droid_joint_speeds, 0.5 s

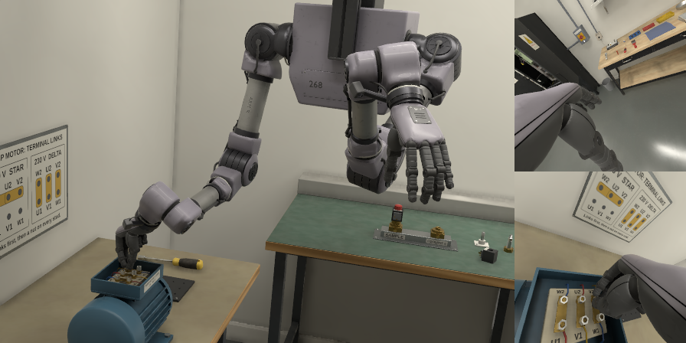R joints 1 7 82 -27 -98 112, 359 -429 215, 0 1 -100, -39 -92 -1, 0, tips 15 39 124, 21 55 125, 5 54 125, -12 42 56, -28 40 51. L joints 42 -13 102 -36 -110 20, 564 263 599, 0 0 -100, -80 -61 0, 96, tips 15 12 123, 26 -105 124, 5 -106 125, -16 -106 122, -40 -102 103. Torso joints 719. Base. Camera 1638 436 883, -89 -37 -26, -40 91 7

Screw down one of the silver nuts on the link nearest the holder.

[0.25, 0.06, -0.27, 0.36, -0.41, 0.77, 0.98, -0.003, -0.037, 0.014, 0.002, 0.019, 0.005, 0.000, 0.019, 0.009, 0.000, -0.002, 0.000, 0.000, 0.000, 0.000, 0.00, 0.00, 0.00, 0.00, 0.00, 0.00, 0.00, 0.000, 0.000, 0.000, 0.000, 0.000, 0.000, 0.000, 0.000, 0.000, 0.000, 0.000, 0.000, 0.000, 0.000, 0.000, 0.000, 0.000, 0.000, 0.000]
